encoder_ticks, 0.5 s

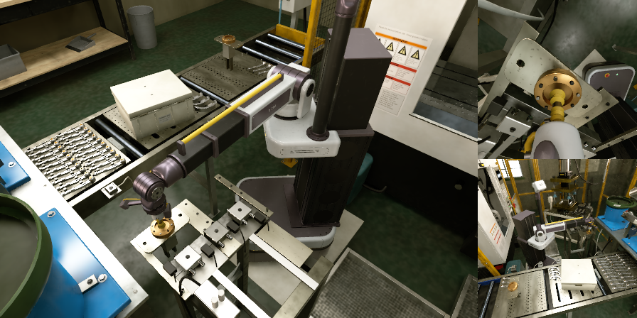R joints -48 91 126 105 0 -91 -140, 528 527 76, 0 0 -100, 13 -99 0, 0. Torso joints 576. Camera 302 1089 928, -3 -71 -71, -100 4 0
1504,3079,126,105,2047,1017,459,0,576

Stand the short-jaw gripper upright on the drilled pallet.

1504,3182,131,111,2047,914,459,0,577
